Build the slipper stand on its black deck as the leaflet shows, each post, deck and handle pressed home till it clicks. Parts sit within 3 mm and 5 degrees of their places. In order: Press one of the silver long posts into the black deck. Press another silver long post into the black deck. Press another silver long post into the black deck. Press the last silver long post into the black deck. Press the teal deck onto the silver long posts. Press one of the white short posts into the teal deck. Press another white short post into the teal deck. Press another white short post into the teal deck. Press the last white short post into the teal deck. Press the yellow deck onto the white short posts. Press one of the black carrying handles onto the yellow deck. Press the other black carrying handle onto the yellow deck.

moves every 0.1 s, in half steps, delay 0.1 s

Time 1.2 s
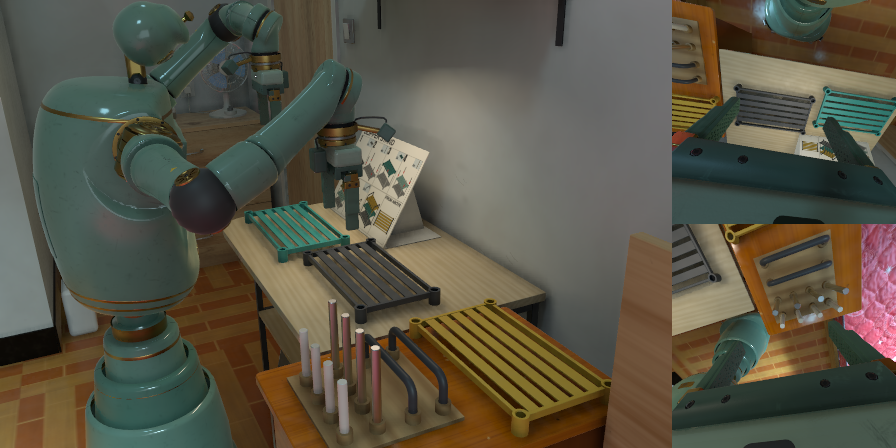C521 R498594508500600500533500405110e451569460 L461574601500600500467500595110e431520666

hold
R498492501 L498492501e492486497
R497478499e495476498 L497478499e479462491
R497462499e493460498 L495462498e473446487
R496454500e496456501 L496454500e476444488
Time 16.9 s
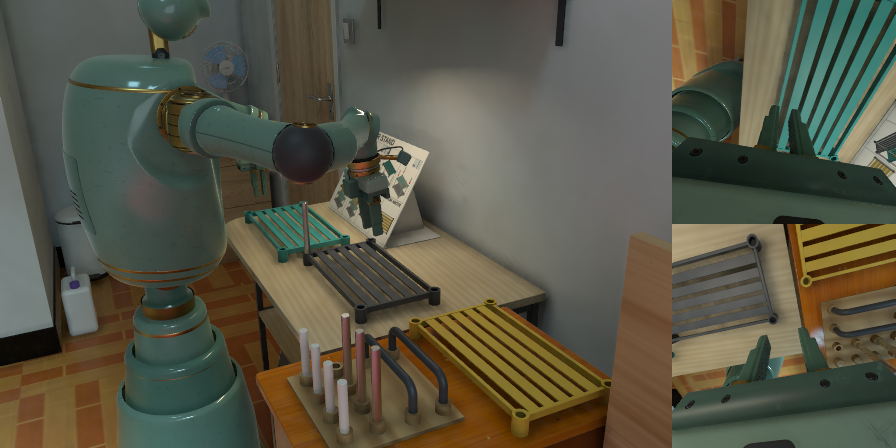C521 R514621556511599506540501408038e485560487 L437643696501600500592500539014e376571730

R489504390500502496500
R484506390500502496500
R478508390501500497500
R474510392501500497500e389488464
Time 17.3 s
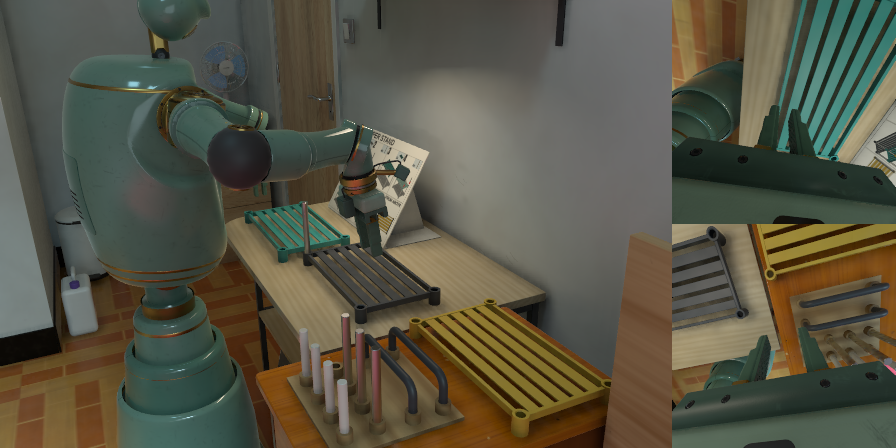C521 R511622533515599507539501408038e463557473 L437643696501600500592500539014e376571730

R468512397500500496500e389498475
R462516399e393502484
R462520410499500498500
R466524425501500497500
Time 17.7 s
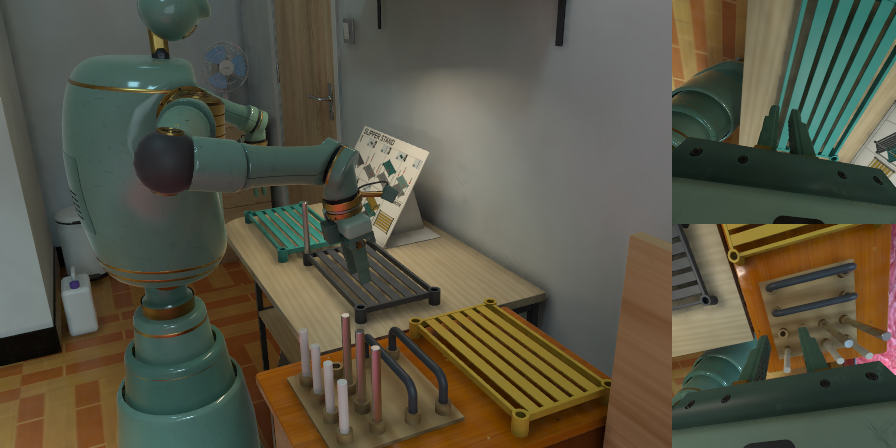C521 R505626510517598508539500408038e439556467 L437643696500600500592500539014e376571730

R475526448
R483524468
R492516486
hold
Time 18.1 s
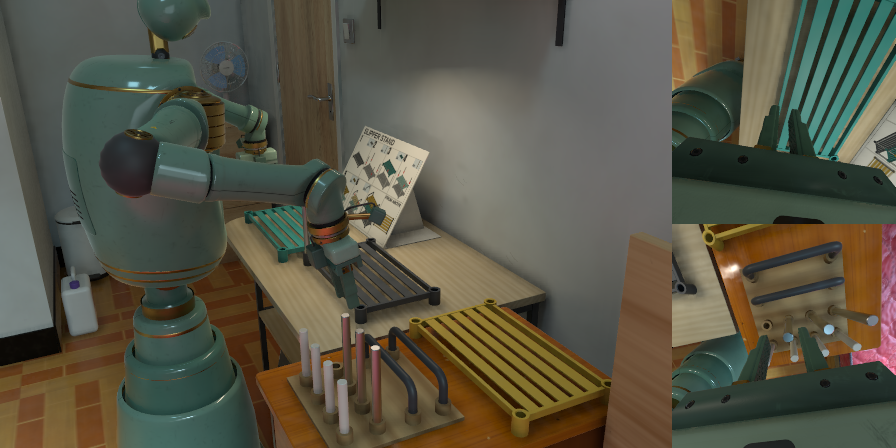C521 R500631501518598508540500408038e427556467 L437643696501600500592499539014e376571730

hold
hold
hold
R499524498e502514499
R499548496
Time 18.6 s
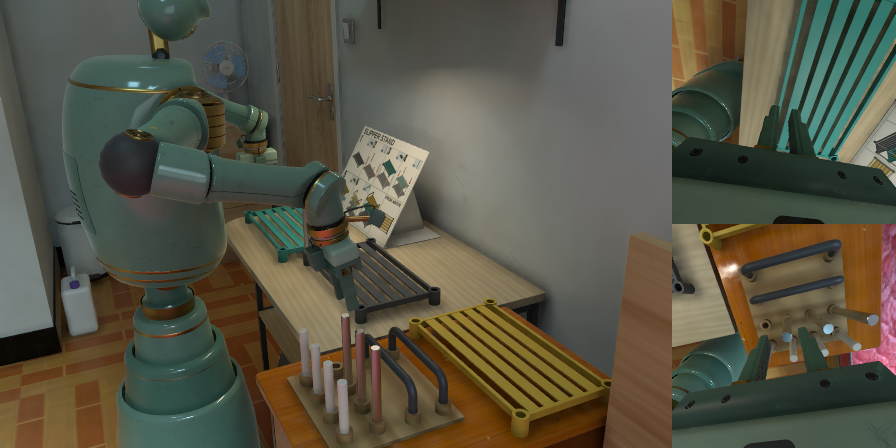C521 R500632500518598508539500408038e427556467 L437643696500600500592499539014e376571730

R499562496
R499564498
R498552501e517516500
R498534501e509518501
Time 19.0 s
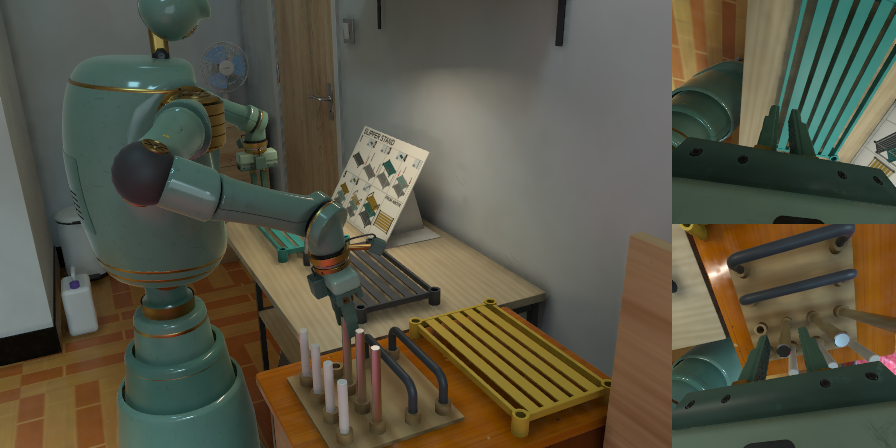C521 R500645500518598508539500408038e430560467 L437643696500600500592500539014e376571730

R499518498e504508500
hold
R500498500498500501500
hold
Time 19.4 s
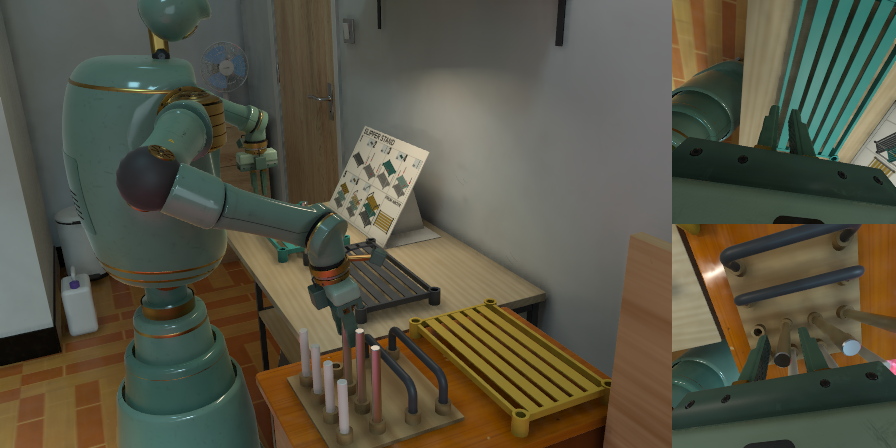C521 R500649500518598508539500408038e432562467 L438643696500600500592500539014e376571730

hold
R500500500500500500462
hold
hold
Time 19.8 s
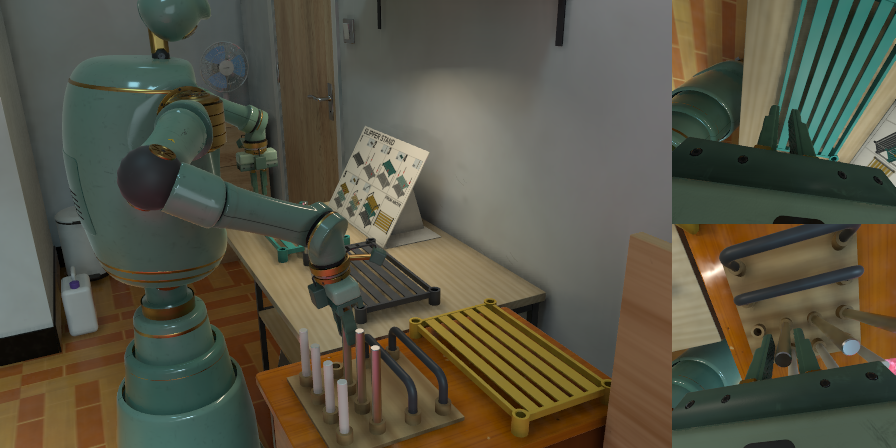C521 R500648500518598507539500408015e432562467 L437643696500600500592499539014e376571730

hold
R498496501
R498484501
R500468500
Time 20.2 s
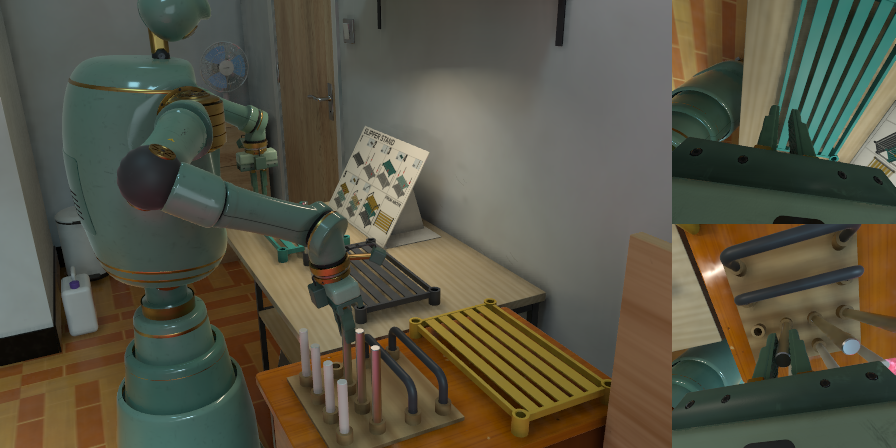C521 R500648500518598507539500408015e432562467 L437643696500600500592500539014e376571730

R500452500
R501438502e478488500
R505426513e485488500
R510416530502498499500
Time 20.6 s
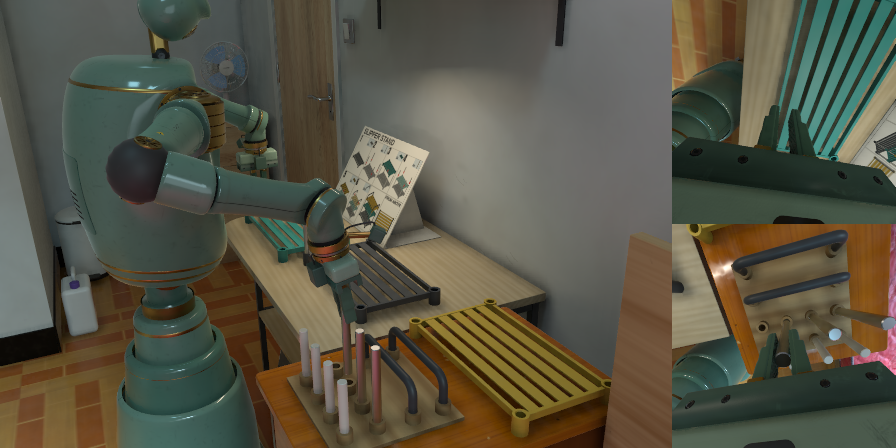C521 R500636500518598507539500408015e429559467 L437643696500600500592499539014e376571730

R518424557500496500500
R523436581500496500500
R527454597500496500500e581496503
R528468603500494500500e596504509
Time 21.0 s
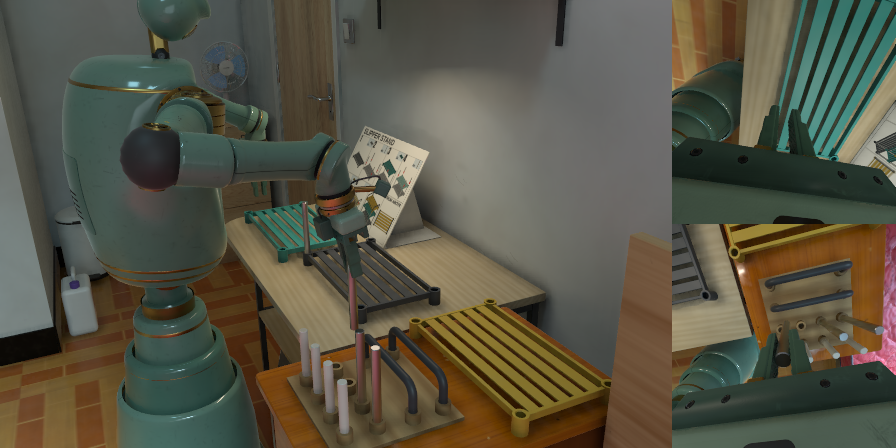C521 R504621514518598507541499409015e434554467 L437643696500600500592500539014e376571730

R527478607502494499500e606508518
R524486611502494499500e610512528
R522492610500494500500
R519496609500494500500
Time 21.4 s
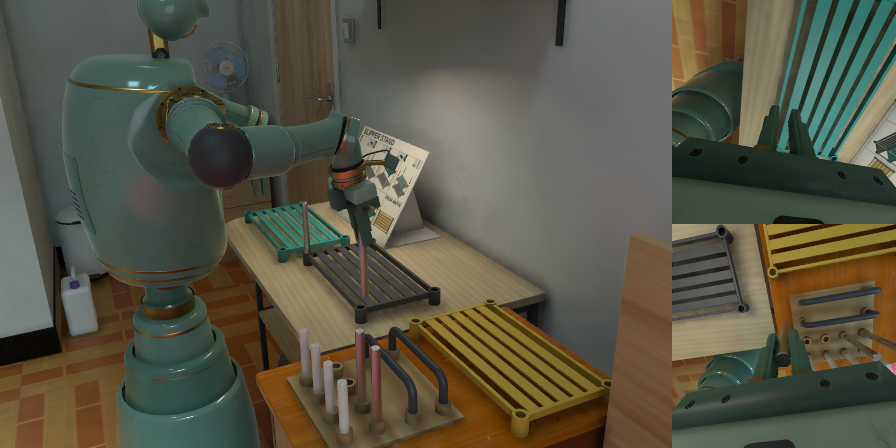C521 R509617537518598508545499411015e457556471 L437643696500600500592500539014e376571730

R518498611502494499500
R518502611502494499500
R516506612500494500500
R514506613500494500500e591514589
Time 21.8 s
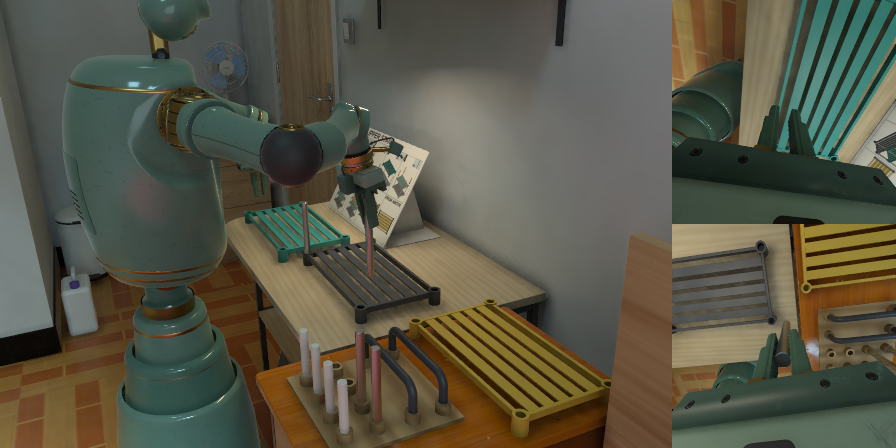C521 R513617561517598509549500413015e481560484 L437643696500600500592499539014e376571730

R513508609502494499500e578510594
R512508607502494499500e568508596
R510510608502492499500
R510512608499492498500
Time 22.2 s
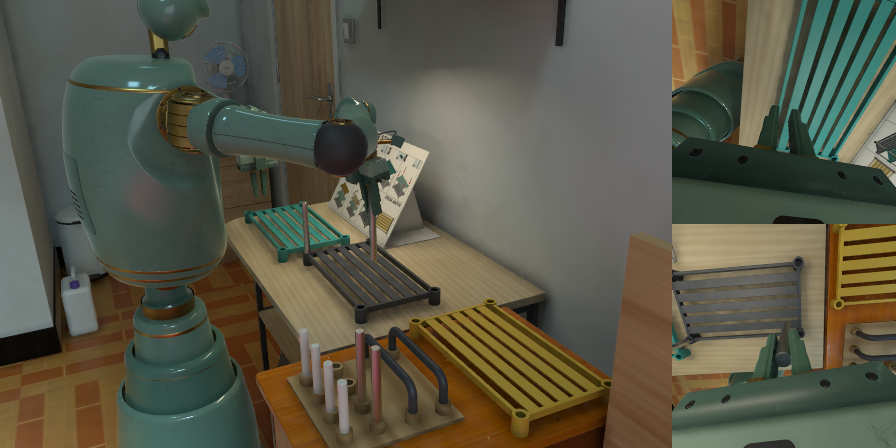C521 R515620585516598510553500415015e499563505 L437643696500600500592500539014e376571730

R509514610499494498500
R506514607502494499500
R506516607502494499500
R506516607502494499500
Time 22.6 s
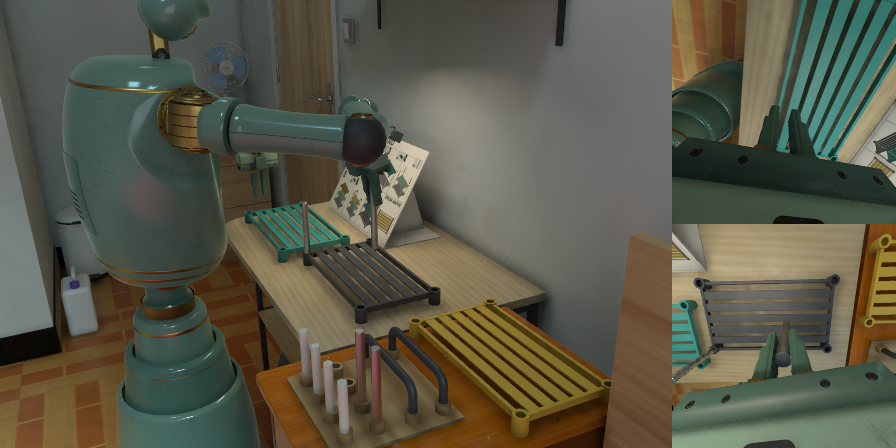C521 R517623609515598510557500418015e509566528 L437643696500600500592500539014e376571730

R504516608502494499500
R503518606502494499500
R501520607501494497500
R500520608501494497500
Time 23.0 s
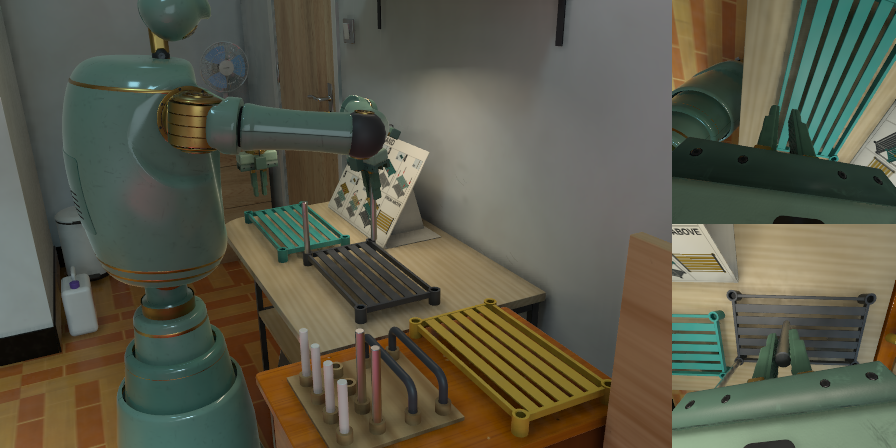C521 R517627633514598510560500420015e510569552 L437643696500600500592500539014e376571730

R499520606501494497500
R498522604502494499500
R498524593
R499522578501496497500
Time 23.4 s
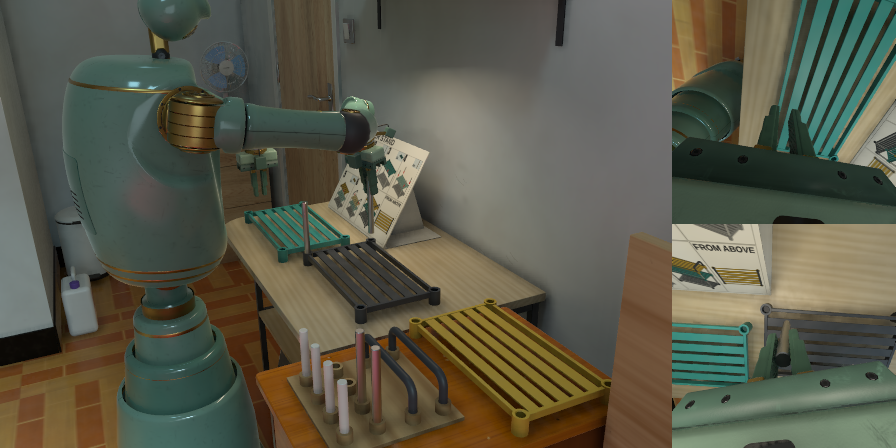C521 R516632656513599511564500423015e503572576 L437643696500600500592500539014e376571730

R499518556
R500516532
R501510514
hold
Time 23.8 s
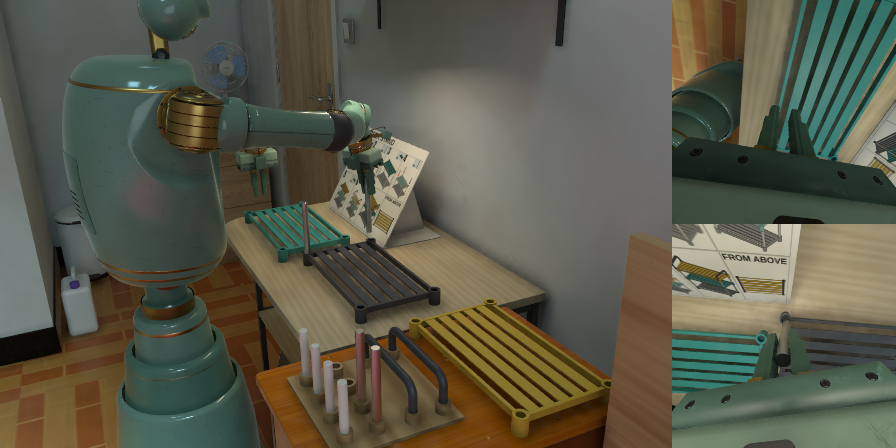C521 R515636667514598511565500424015e495575589 L437643696500600500592500539014e376571730

hold
hold
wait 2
R501498497
hold
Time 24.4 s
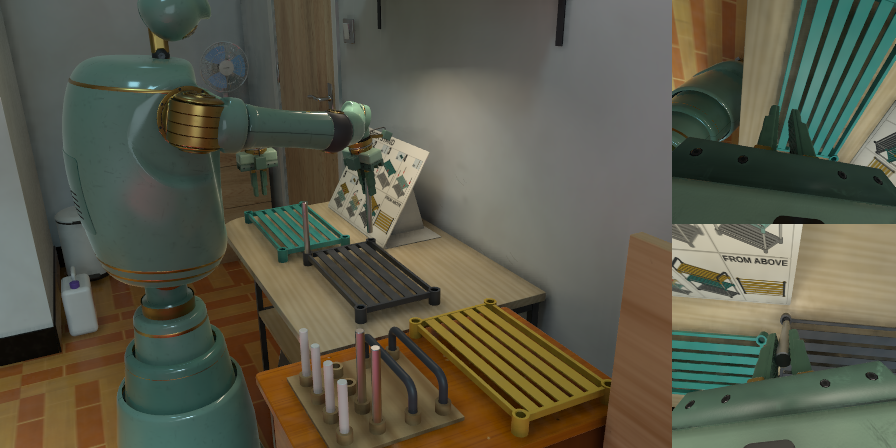C521 R516636667514598511565500424015e495575590 L437643696500600500592500539014e376571730

hold
hold
R503510501501500502500
R503522503501500504500
R501526504
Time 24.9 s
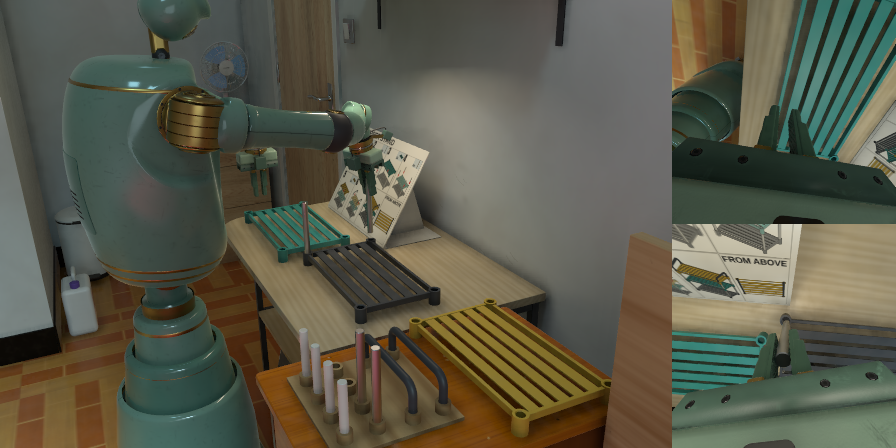C521 R516637667514598511565500424015e494575590 L437643696500600500592500539014e376571730

R500522500
R499518498
R499516498500500500500
R498514501
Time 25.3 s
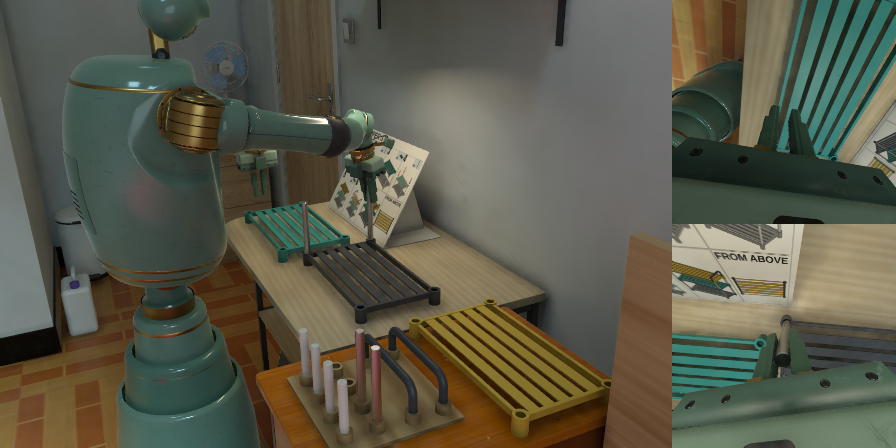C521 R517642668513598512565501424015e493578591 L437643696500600500592500539014e376571730

R499514498
R499508498
R499506498
hold
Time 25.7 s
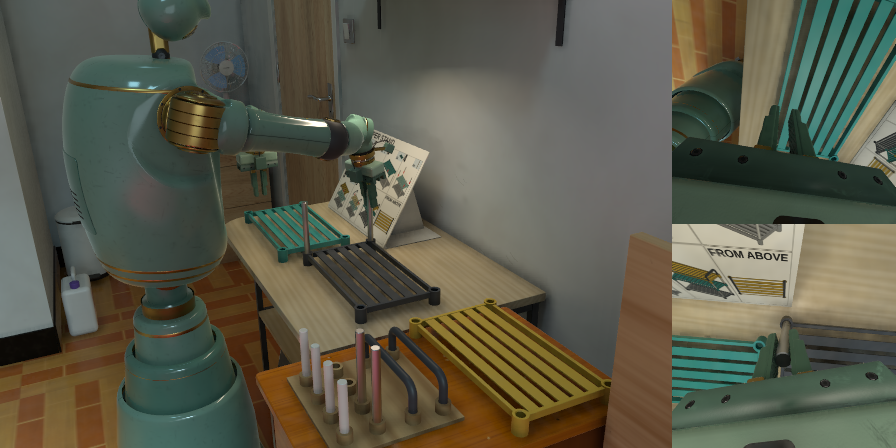C521 R516645668513598512565501424015e492579591 L437643696500600500592500539014e376571730

hold
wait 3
R497498499
hold
hold
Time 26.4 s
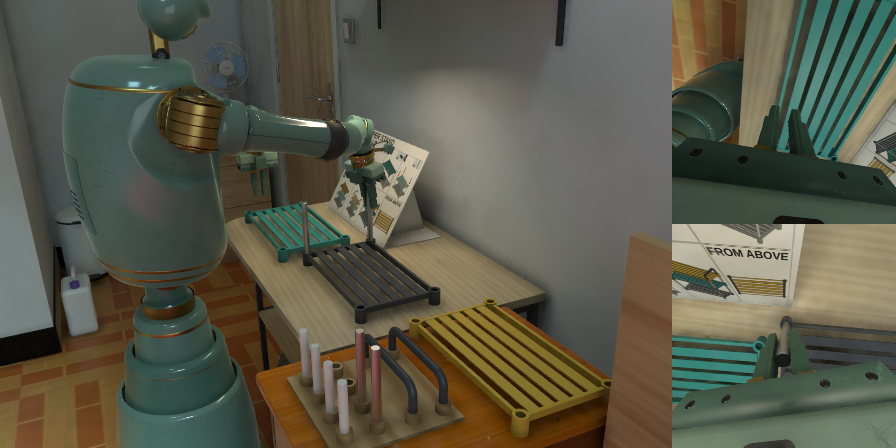C521 R516645668513598512565501424015e492580592 L437643696500600500592500539014e376571730

hold
R500502500
R500506500
hold
hold
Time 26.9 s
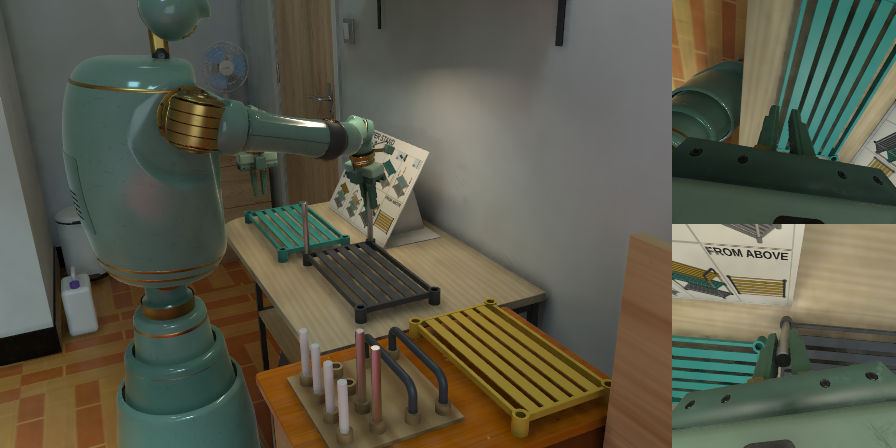C521 R516646668512598512565501424015e492580592 L437643696500600500592499539014e376571730

R499502498498500501500
hold
R499502498498500501523
hold
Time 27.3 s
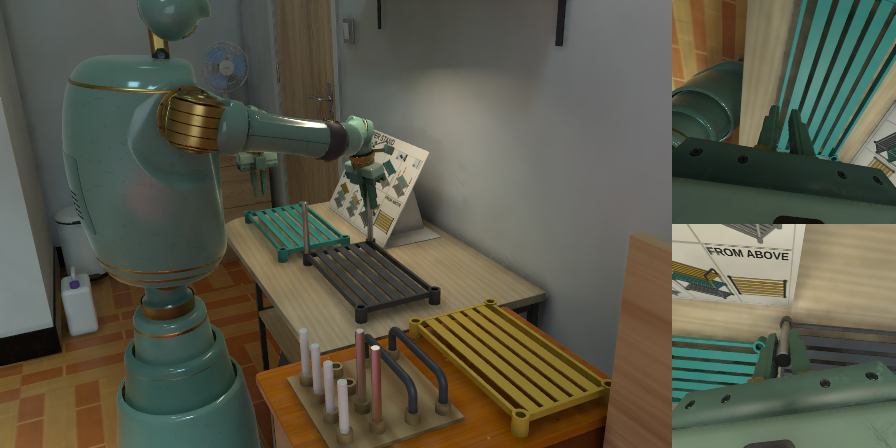C521 R516646668513598513565502424016e492580592 L437643696500600500592499539014e376571730

hold
hold
R497496499
R497480499
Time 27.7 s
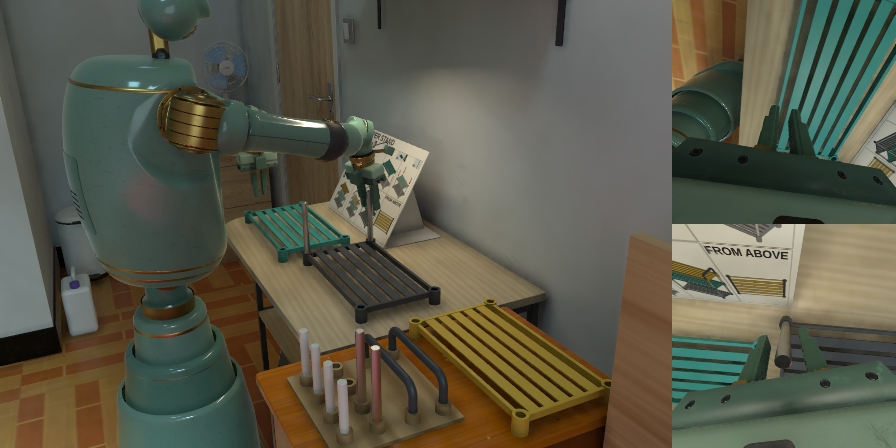C521 R516646668512599512565501424038e492580592 L437643696500600500592500539014e376571730

R500458500
R500436500
R500426494
R497432465498502501500
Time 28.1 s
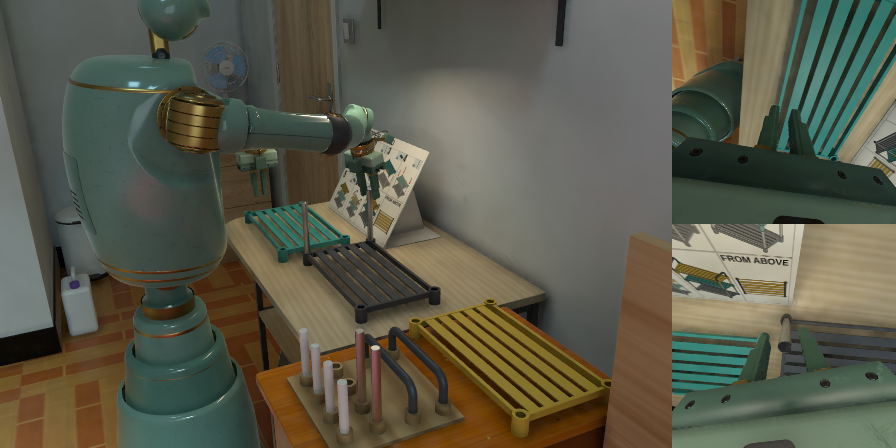C521 R516636668512598512565501424038e494576591 L437643696500600500592500539014e376571730

R495448429e552472424
R494468403499504503500e555478399
R493480389498504505500
R491488385497504503500
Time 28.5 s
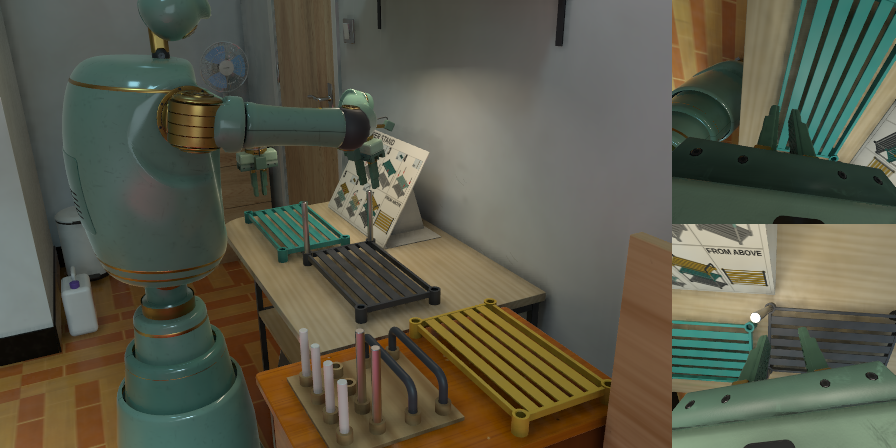C521 R515626652512599512563501422038e503570576 L438643696500600500592500539014e376571730

R492492387497506503500
R491494385495506504500
R490496383496506506500
R490498383496506506500
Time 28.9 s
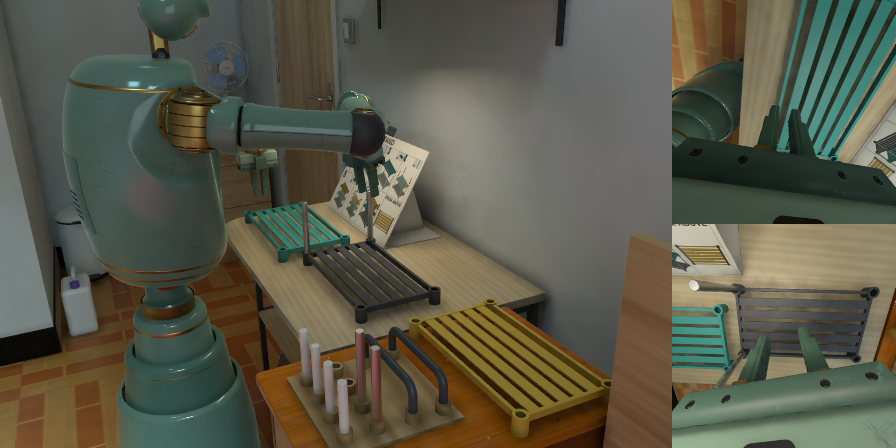C521 R514624627511599510560501420038e510568552 L437643696501600500592500539014e376571730

R491500385495506504500
R490502383495506504500
R490502381498506505500
R490502383498506505500
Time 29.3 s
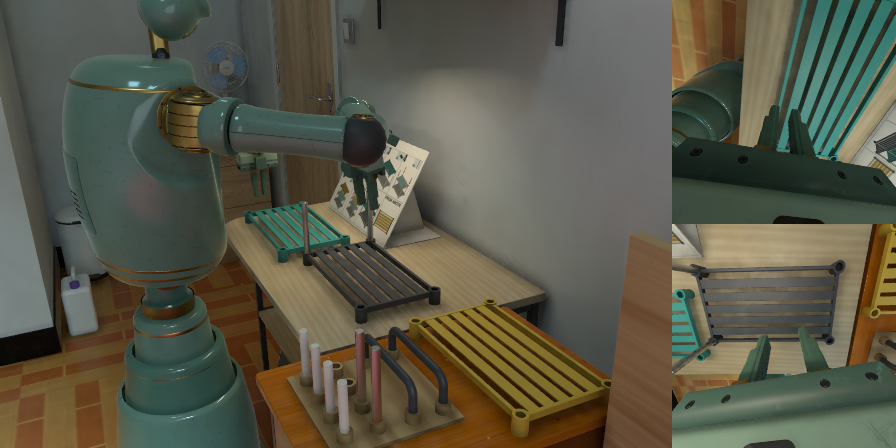C521 R512624602509599508556501417038e509566529 L437643696501600500592500539014e376571730

R490502383495506504500
R490502383495506504500
R491504385497506503500
R490504383498506505500
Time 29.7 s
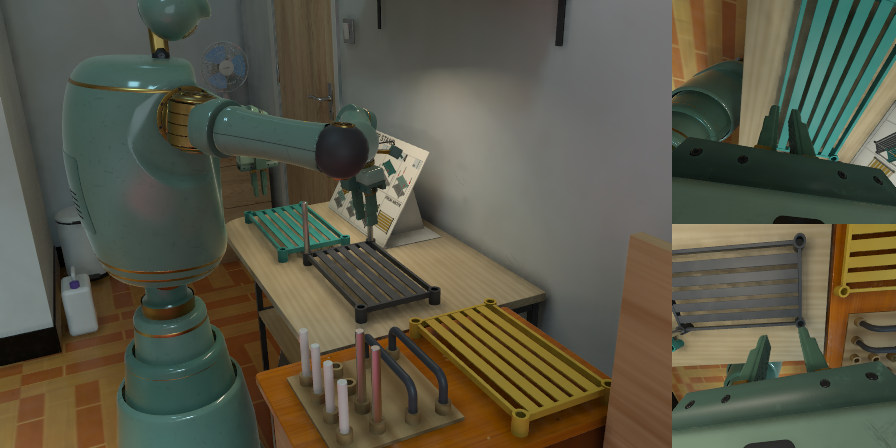C521 R511624578508600506553501415038e500565506 L437643696501600500592500539014e376571730

R490504381496506506500
R490504383495506504500
R490506383497506503500
R490506383497506503500
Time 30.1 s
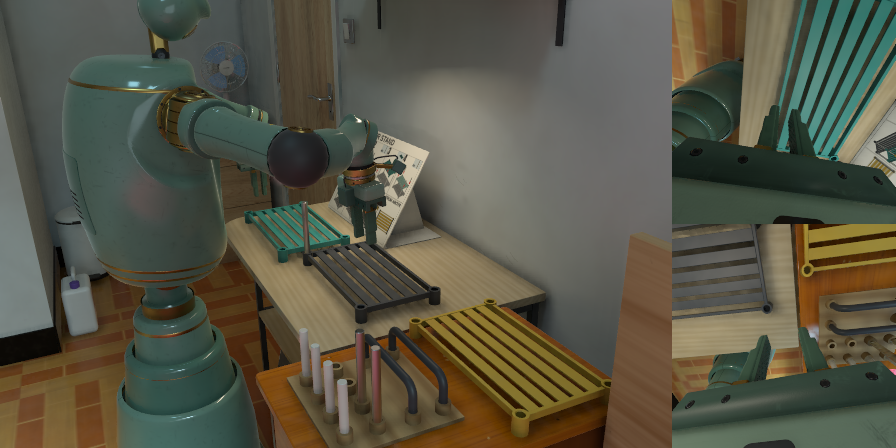C521 R509625553505600504549501413038e483562486 L437643696501600500592500539014e376571730

R490504383497506503500
R491504385497506503500
R490506383497506503500
R489508386497506503500e421484473
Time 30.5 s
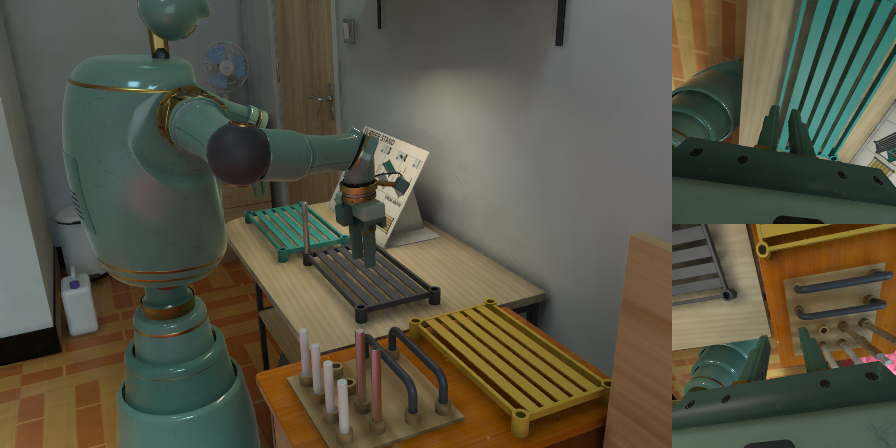C521 R508626528503600502545501411038e463556473 L437643696501600500592500539014e376571730

R490508388497506503500e425488478
R491508385499506503500e432490486
R490510388499504503500e442492490
R492512398497504503500e454496492
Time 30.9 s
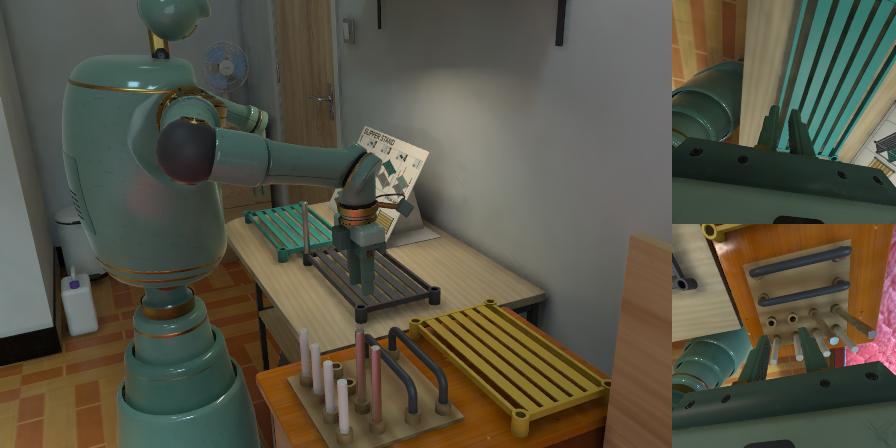C521 R506628503501600501542501409038e447553468 L437643696500600500592500539014e376571730

R492512415
R495512438498502501500
R498512462
R500506483
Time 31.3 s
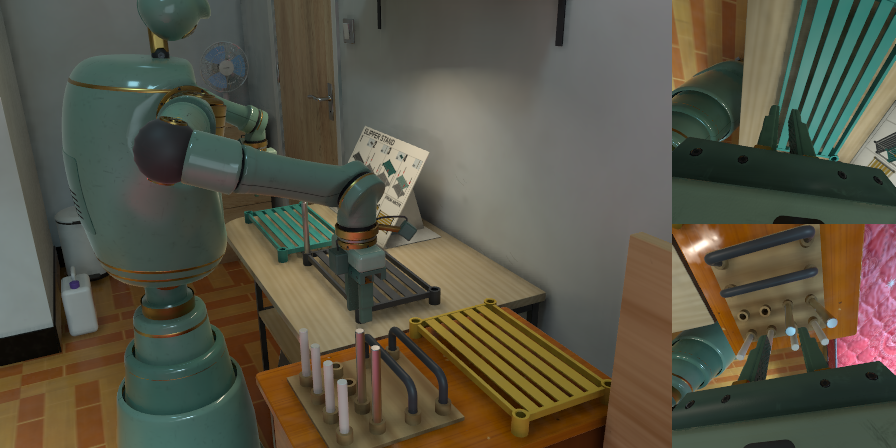C521 R505631487500600501540501408038e439552467 L437643696500600500592500539014e376571730

R500502494
hold
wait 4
R501500502
hold
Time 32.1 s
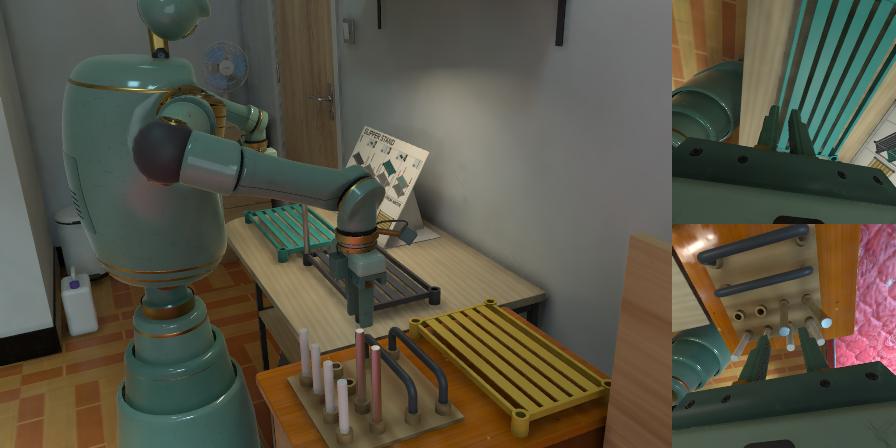C521 R505632486500600500540500408038e439552467 L437643696500600500592500539014e376570730

hold
hold
R497524499500502500500
R497548497
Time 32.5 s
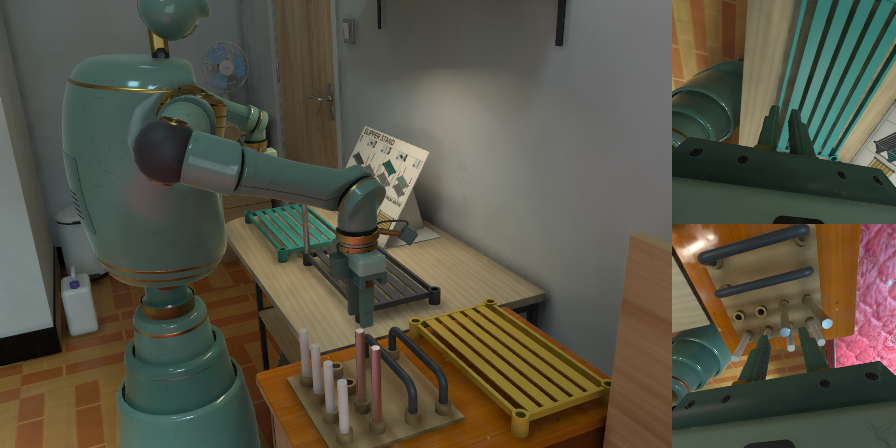C521 R505632486500600500540500408038e439552467 L437643696500600500592499539014e376571730

R497562497e518518502
R499564498e522520502
R500552500e518514502
R500534500
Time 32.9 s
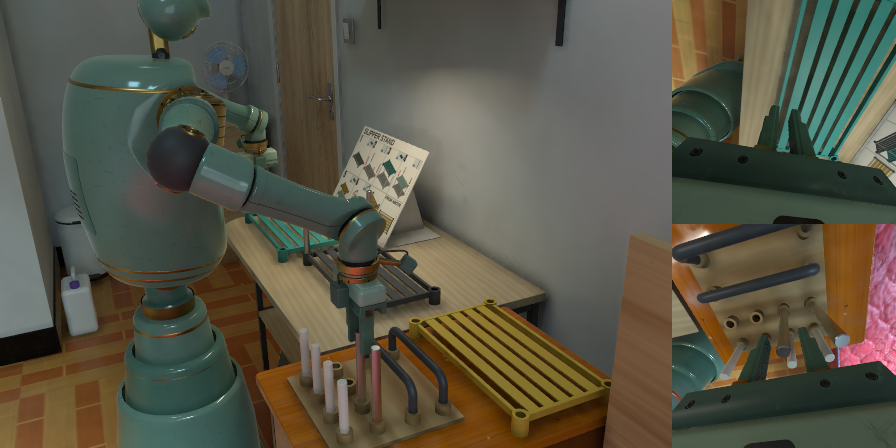C521 R505646486500600501539501408038e443555468 L438643696501600500592499539014e376571730

R498518501
hold
hold
hold
R499498498498500501462
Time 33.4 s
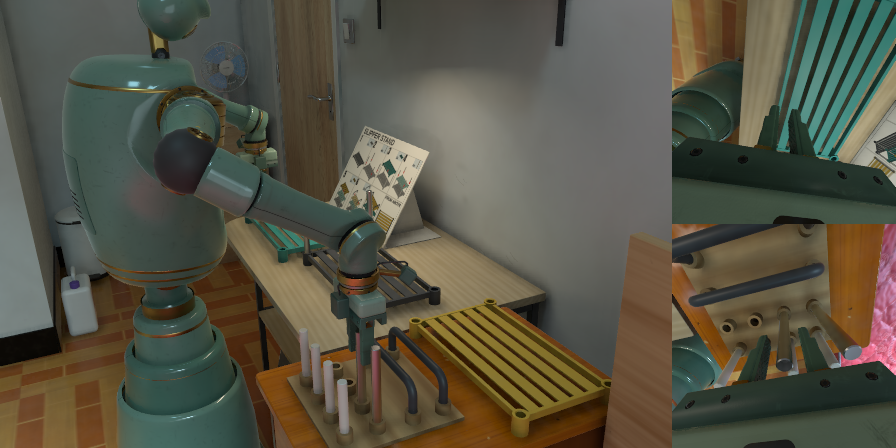C521 R505649486500600501539500408038e445557468 L437643696500600500592500539014e376571730

hold
hold
hold
R498492501
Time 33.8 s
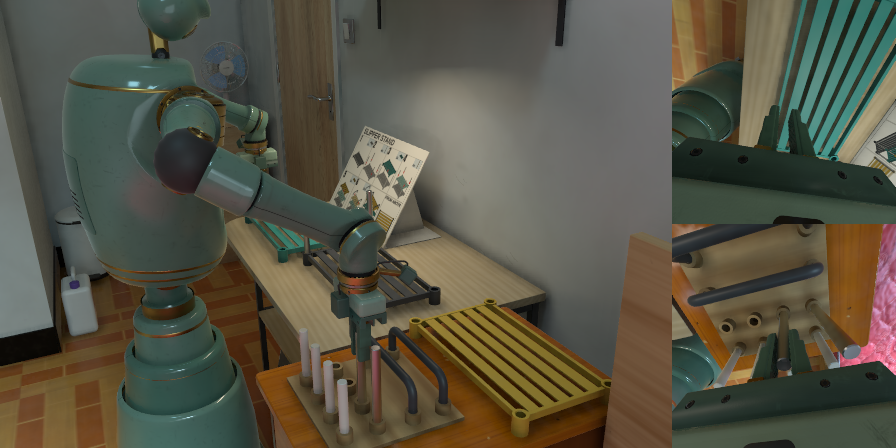C521 R505649486500600500539500408015e446556468 L437643696500600500592500539014e376571730

R500476500
R500460500
R500446500
R501434513
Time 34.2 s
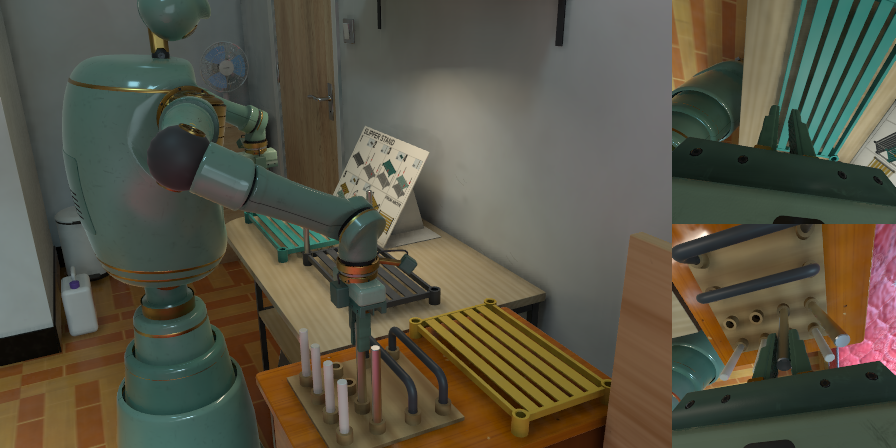C521 R505643486500600500539500408015e443555468 L437643696500600500592500539014e376571730

R504422533e487488499
R509426556
R516440584
R523460601
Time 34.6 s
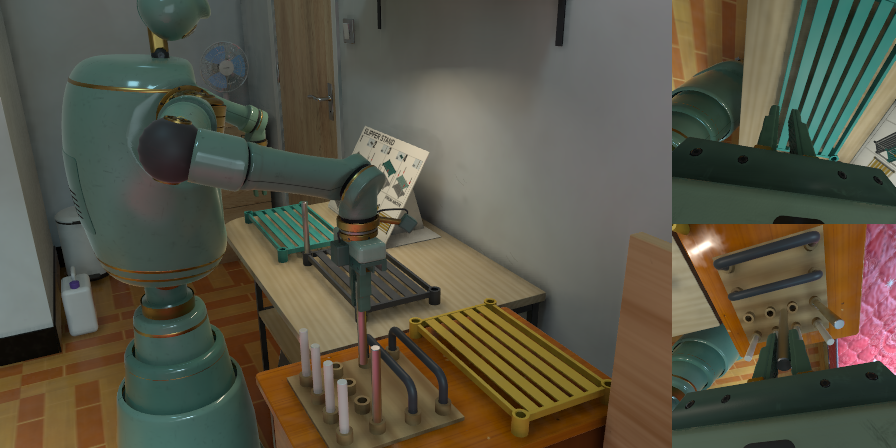C521 R506627494500600499539499408015e441552468 L437643696500600500592499539014e376570730

R527474607
R531482610
R533488610502500499500
R537494606
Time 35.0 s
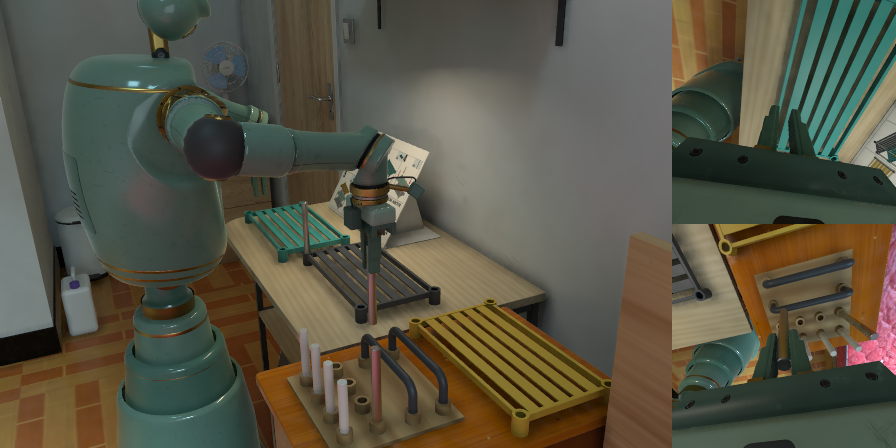C521 R512622517499600499539499408015e456553471 L437643696500600500592500539014e376570730

R540498607
R541502604
R545504603
R549506601e589526572
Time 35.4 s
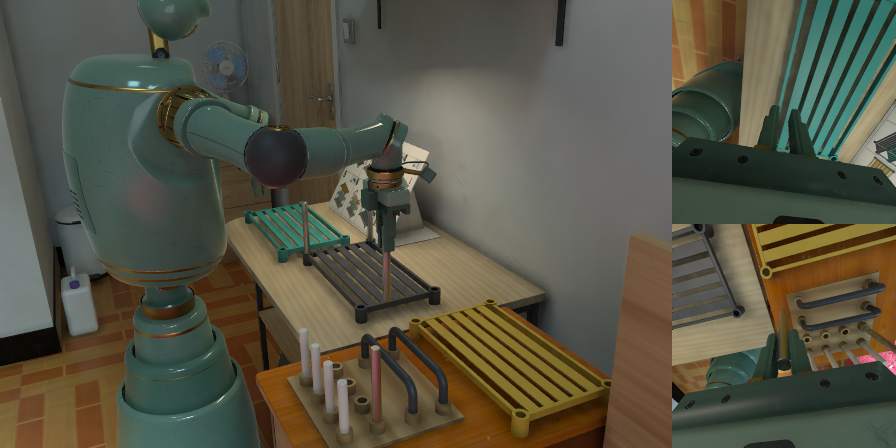C521 R520622540499600500539500408015e476559480 L438643696500600500592499539014e376570730

R550506599e580520576
R553508597
R555514596
R556520592499500498500
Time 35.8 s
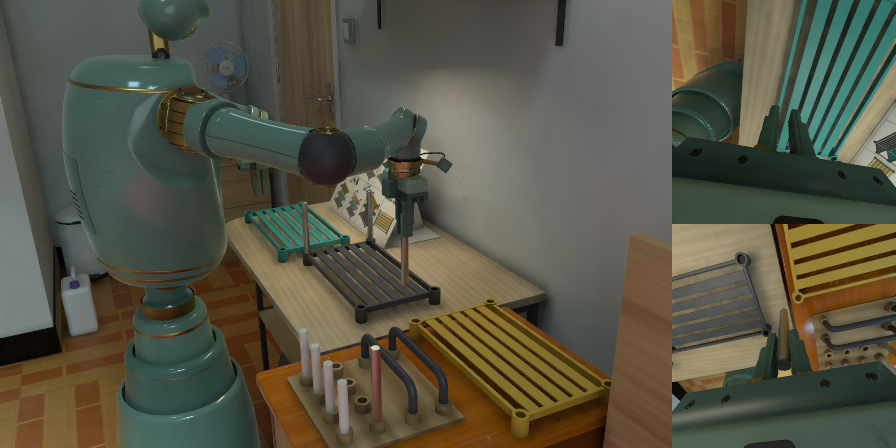C521 R531624562499600500539500408015e494565497 L437643696500600500592499539014e376571730

R559524589
R558528580
R552534566
R539536545
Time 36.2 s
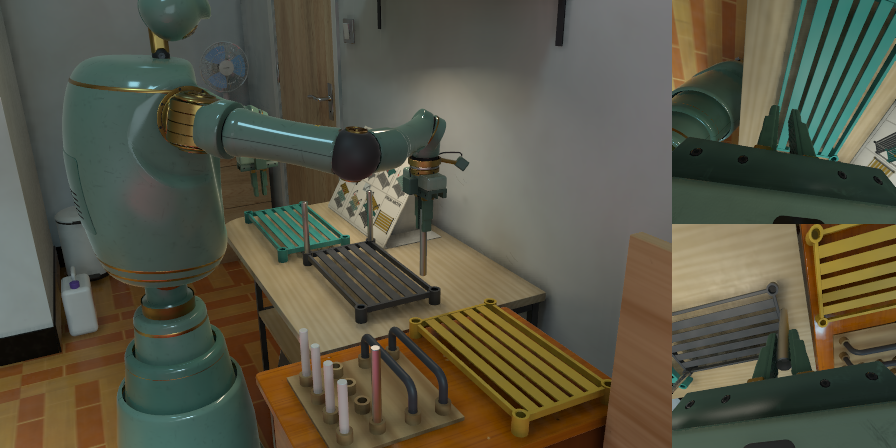C521 R543630581498600499539500408015e505570518 L438643696500600500592500539014e376571730

R525532525501498497500
R513522510
R504510500
hold
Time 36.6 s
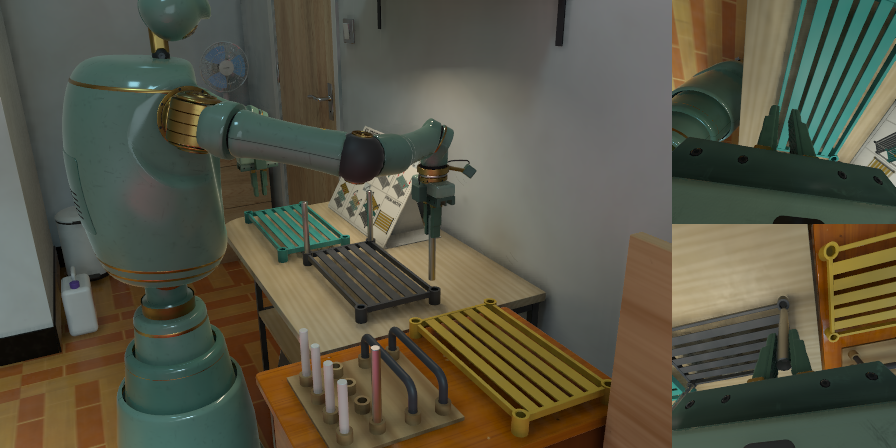C521 R548636586499600500540500408015e507573527 L438643696500600500592500539014e376571730

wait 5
R499500498
hold
R499498498
hold
R500500500
